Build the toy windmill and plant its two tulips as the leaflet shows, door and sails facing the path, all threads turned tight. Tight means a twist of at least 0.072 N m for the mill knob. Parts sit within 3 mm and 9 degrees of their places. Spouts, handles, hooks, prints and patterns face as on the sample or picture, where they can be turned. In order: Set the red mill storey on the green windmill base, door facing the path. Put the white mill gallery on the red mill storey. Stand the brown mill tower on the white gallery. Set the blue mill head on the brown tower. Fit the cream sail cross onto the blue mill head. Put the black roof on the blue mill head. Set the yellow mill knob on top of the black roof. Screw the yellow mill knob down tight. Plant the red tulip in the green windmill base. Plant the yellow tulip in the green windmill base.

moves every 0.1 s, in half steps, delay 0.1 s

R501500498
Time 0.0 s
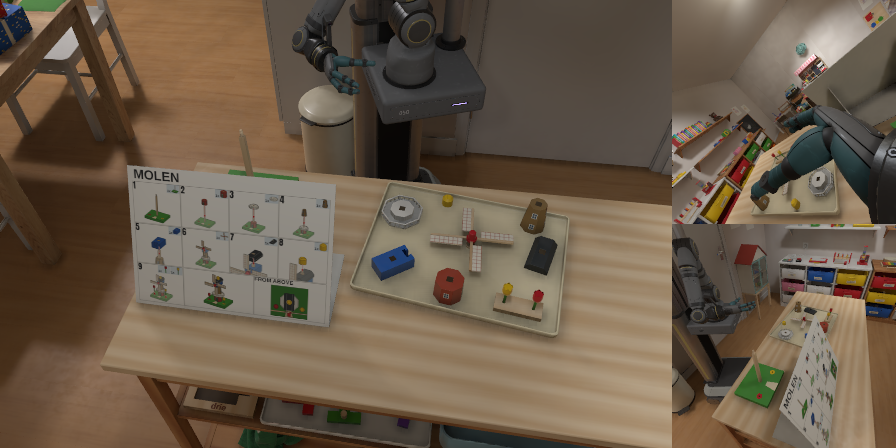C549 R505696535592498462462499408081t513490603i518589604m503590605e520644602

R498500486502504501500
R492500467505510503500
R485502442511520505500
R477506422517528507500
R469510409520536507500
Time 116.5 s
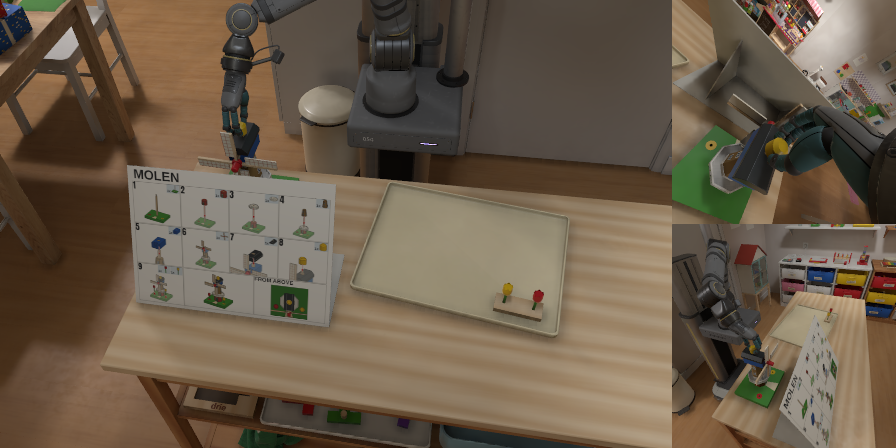C549 R438705504501600501449501414018t512525604i521557605m505556606e519643561

R498500499500616503500t501508498i498493498m500495498
R500496497502618504500
R498496496502618504500
R498496496500618503500
R497498498500618500500
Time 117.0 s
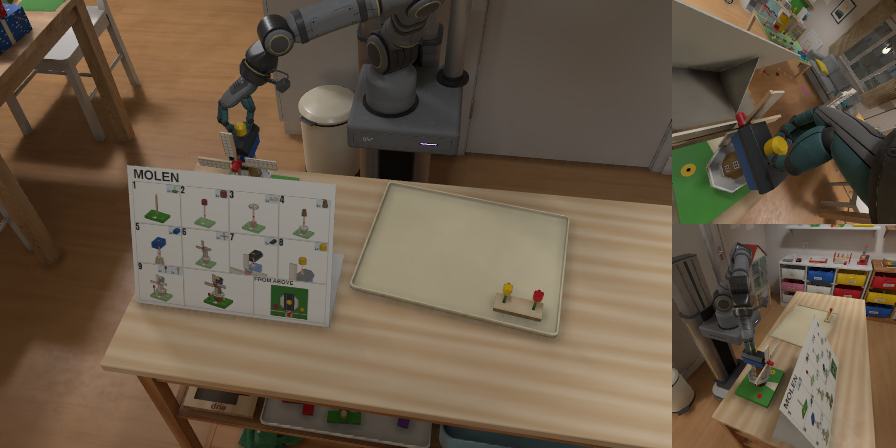C549 R438705504500600500401500489018t512525604i520556605m505553605e537660534

R498498499500620500500
R498500499502618501500t503510497m500498499
R498500499503604500500
R498500499501586498500t502508498i500496499
R497500500501564498500t501503500i500498500m500499500
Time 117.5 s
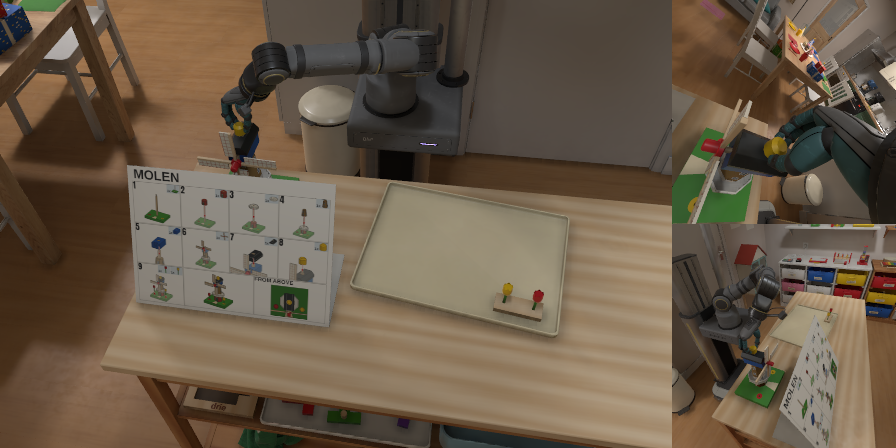C549 R438705504499600500424500565018t512525604i520556605m505554605e529675521

R497500500501542498500t500499500i500501500m500501500
R499500502501510498500t500499500
R499500502501480498500t501499500i500503500m500502500e517498500
R499498502498442499500t501499500i500503500m500503500
R497498500498410499500t501497499i500505500m500505500
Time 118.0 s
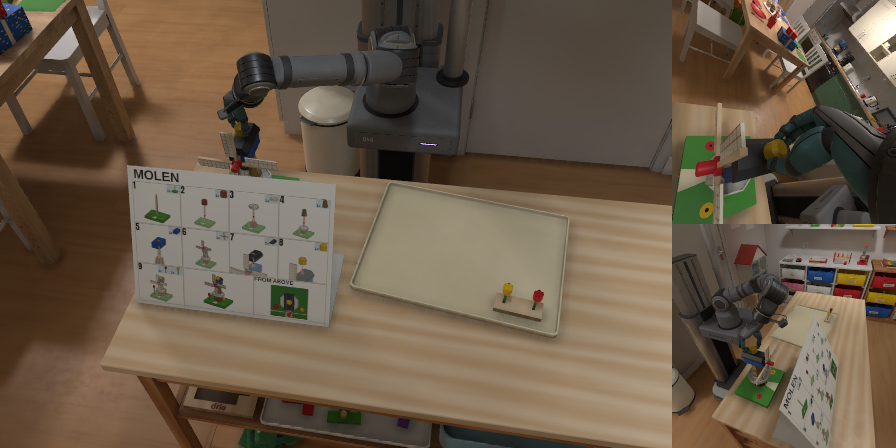C549 R438705504500600500442499582023t511521605i520557605m505555605e522678519

R499498502500390500500t501497499i500503500m500505500
R499500502502382501500t501497499e563424567
R500502500502382501500t501499500
R500500500500382500500
R497500500500382500500
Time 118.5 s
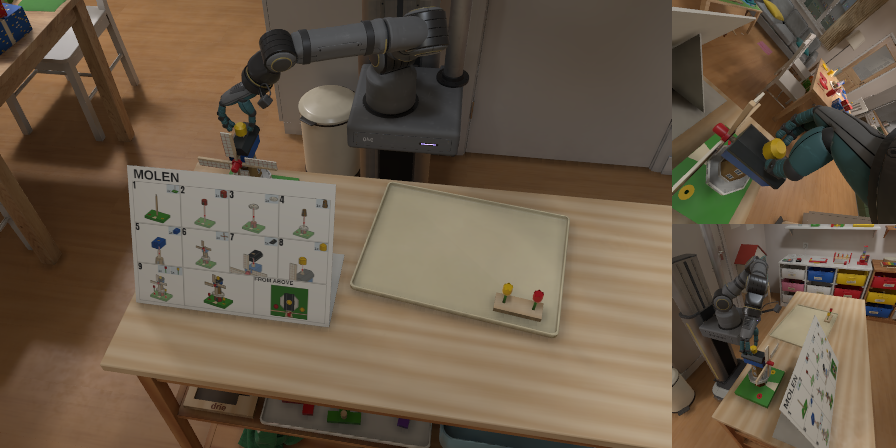C549 R438705504500600500401500514031t512517604i520561605m505561605e537664530

R497502500500382500500
R497504500500386500500
R498500499500388500500e405454602
R498494499499388502500
R498492499499386502500
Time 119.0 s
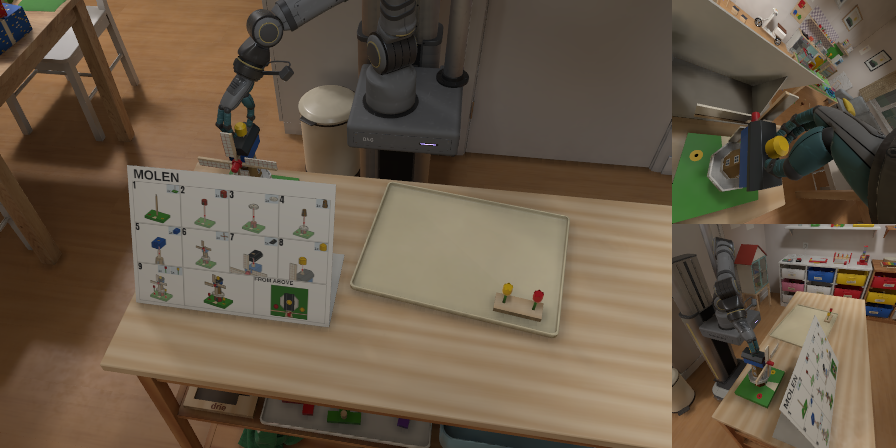C549 R438706504501600501429502430031t513517604i520561605m505561605e522644559

R498494499497384500500
R498498496498382499500
R498502496498380499500e413554429
R498504499500380497500
R499504502500392497500
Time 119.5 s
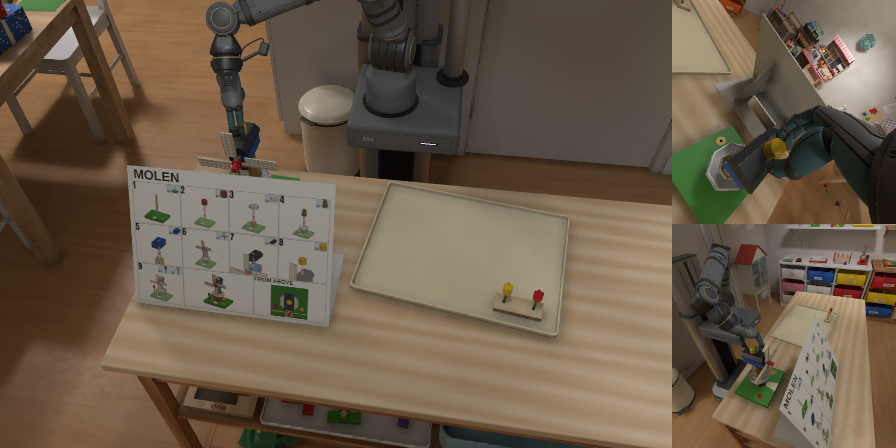C549 R437704504499600501513501401031t513517604i520561605m505561605e506649551

R499502502500410497500t500501500i500499500
R500502500500434497500t500504500i500495500m500496500
R500502500501454498500t500504500
R500502500500474500500t500504500i500495500m500496500
R500500500500488500500t500503500i500501500m500501500
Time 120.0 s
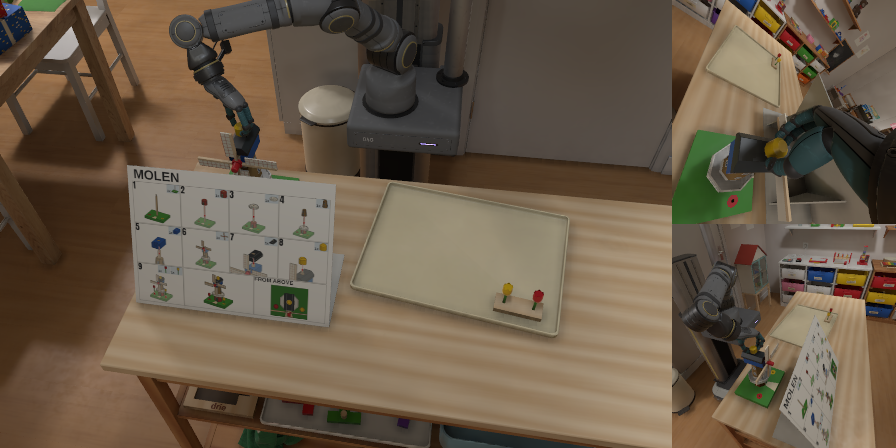C549 R437704504500600500571500430025t513520604i520558605m505558605e490661544

Rt500503500i500501499m500501500
Rt500503500
R500500500t500503500
Rt500503500i500501500
Rt500502500i500500501m500498500
R502498497t500505499i499497500m500496499
R502498497500510500500t501509497i499495499m500495498
